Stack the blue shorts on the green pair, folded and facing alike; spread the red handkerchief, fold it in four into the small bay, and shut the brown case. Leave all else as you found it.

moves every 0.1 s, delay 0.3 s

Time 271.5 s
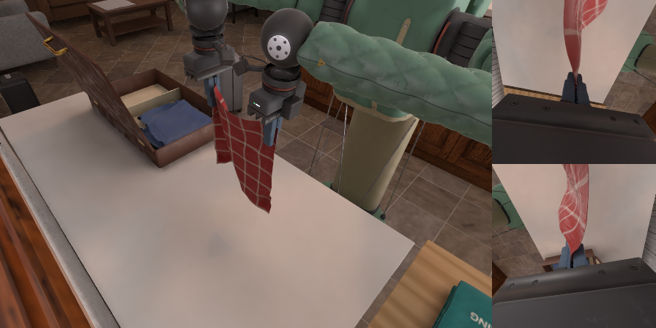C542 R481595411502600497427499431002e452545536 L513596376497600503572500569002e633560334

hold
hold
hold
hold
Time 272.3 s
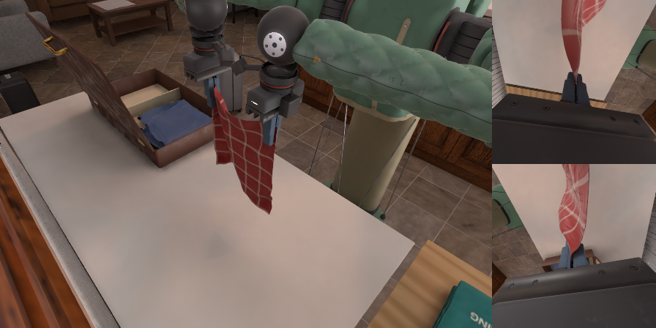C542 R480595411502600497427499431002e452545536 L513596376497600503572501569002e633560334

hold
hold
hold
hold
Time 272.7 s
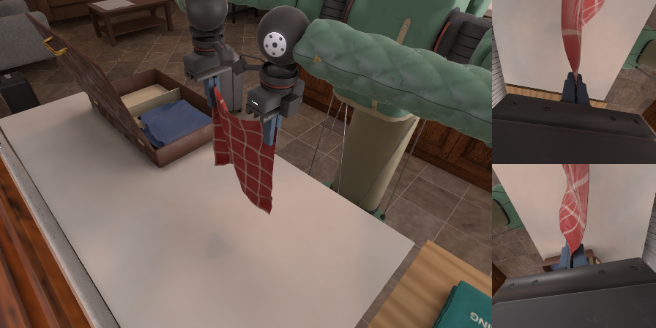C542 R481595411502600497427499431002e452545536 L513596376497600503572501569002e633560334

hold
hold
R492501494502500502500 L495502492e492502502
R483504487504500503500 L488504483501500500500
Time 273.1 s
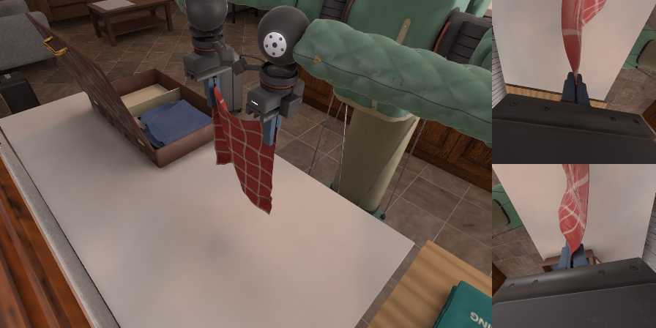C542 R481595411502600497427499431002e452545536 L513596376497600503572501569002e633560334

R479507483505500504500 L484507478
R480509485504500504500e504501473 L484509479501500501500
R484510487503500504500 L486510483
R486510489 L488510487
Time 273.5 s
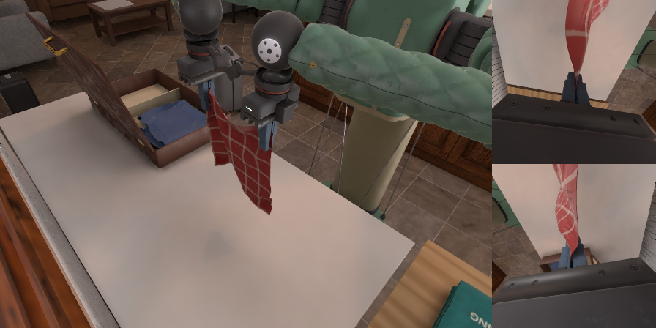C542 R475597406499600502428500431002e453545530 L509598370497600504572499569002e631561334

R488513489 L489513489
R487515489500500501500 L488516489499500501500
R487519489499500502500 L488519488
R489522489 L489521489499500502500e489511503
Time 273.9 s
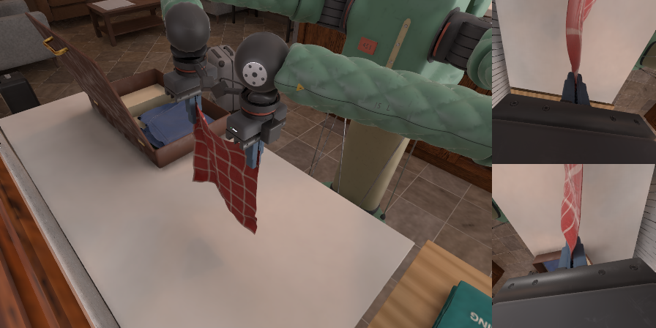C542 R468602401495600505427500431002e454546524 L503603363496600504572500569002e628564335

R492522491498500502500e501512486 L491523492498500502500
R496522495498500502500 L495522495498500502500
R499521499497500503500 L499521499498500503500
R502522502497500503500 L502521502497500503500
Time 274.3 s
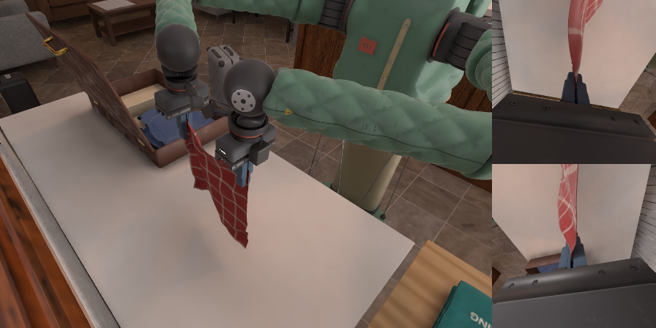C542 R463612396494600504427498431002e454550521 L498612358495600503572502569002e626567335

R504521503497500504500 L504522504496501504500
R505521504496499504500 L505521505496501504500
R506522506495499504500 L506521506496500505500
R507521507495500505500e498510503 L507521507496499505500
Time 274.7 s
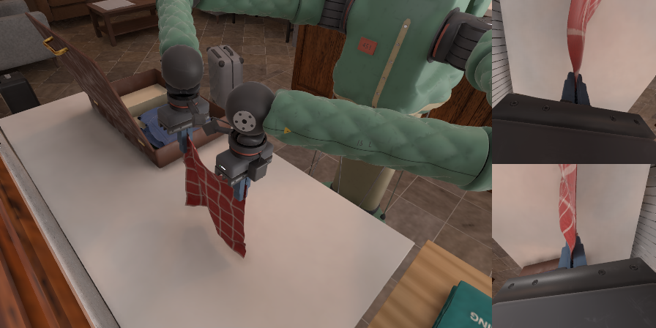C542 R463621396489599500428492431002e453554522 L498622359491600499572508569002e628572334

R508520508495500505500 L508520508495500505500
R510519508496500505500 L510519509495500505500
R512520510495500505500 L512520510495500505500
R513519512495500505500 L513519511495500505500e509512498
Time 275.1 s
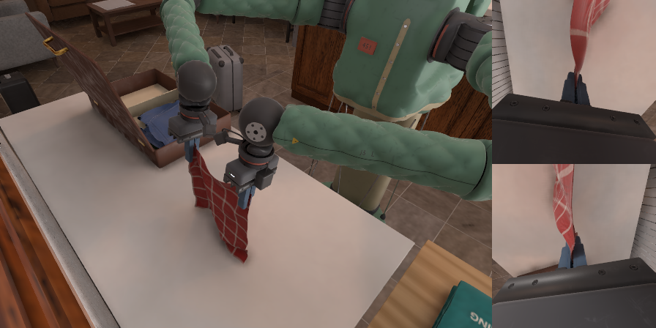C542 R465630398483598493429483432002e451557526 L501631361484598492571517568002e632576333

R514519514495499505500 L514519514495500506500e510511498
R516518514495499506500 L515518515495500506500e510510498
R517519516495500506500 L517519516495500506500
R518518517495500506500 L518518516495500505500
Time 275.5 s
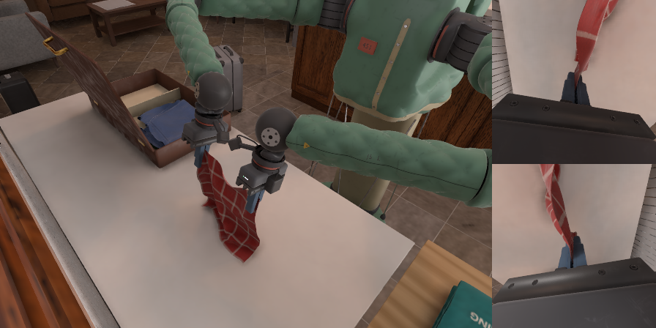C542 R470639403476596486431473433002e450561530 L506640365477596485569527567002e638580332

R518517516495500505500 L518517516495500505500
R519517517495500505500e499511503 L518517517495500506500
R518516517495500506500 L518517517495499506500
R518516517495499506500 L519517517495499506500
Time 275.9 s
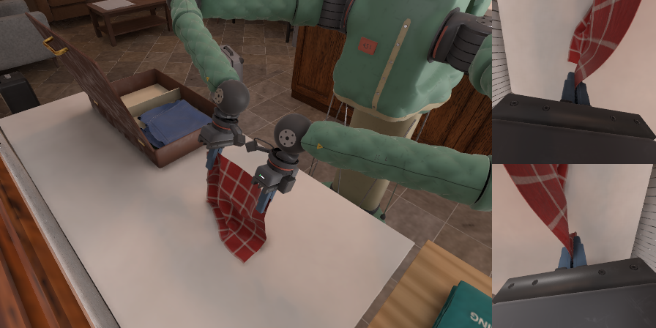C542 R477647409468592479434463435002e449565535 L512648372469593478567538564002e644584331

R518517516495499505500 L518516516495500505500
R517515515495500505500 L516515516495500505500
R516514515496500505500 L515514515496500504500
R515515515496500504500 L515515514496500504500
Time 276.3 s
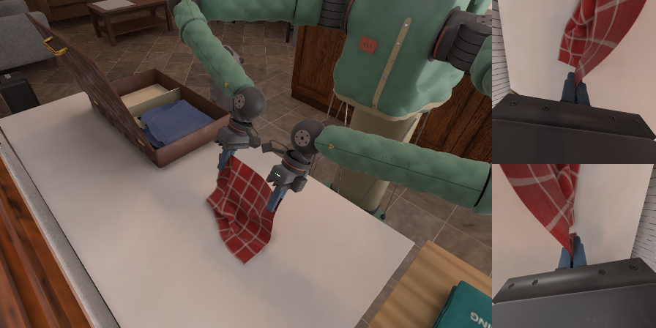C542 R484654416461588472437453438002e448569538 L520655379462588471563547562002e648590331

R515514514496500504500e500513499 L515514514496500504500e502511501
R515514514496500505500e500513498 L516514515496500504500e502514502
R515513514496500505500e500514498 L515513514496500504500e503515502
R515513514496500504500e500516499 L515513514496500504500e504516502
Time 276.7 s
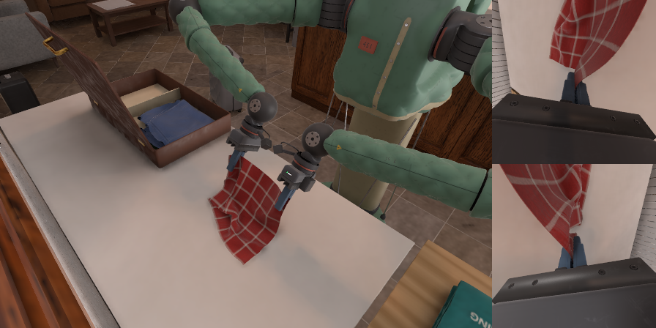C542 R491661422456584467440446441002e448575540 L526662385457584466560555559002e650595331

R515512514496500504500e501515499 L515513514496500504500e503515502
R515513514497500504500 L515513514496500504500e503517503
R516513514497500504500 L515512514497499504500e503516503
R516512514497500504500 L515512514497499504500e502515503
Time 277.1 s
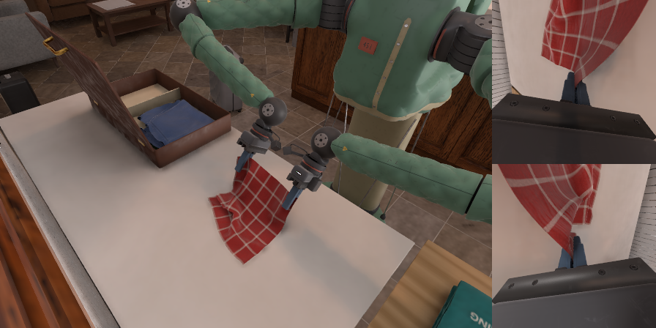C542 R496667428451579462444439444002e448580540 L532668391452579462557561555002e652601332

R515511514496499504500 L515511514496500504500
R515511513496499503500 L515512514496500504500
R515511514497500503500 L515511514497500504500
R514510513497500503500 L514510513497500503500
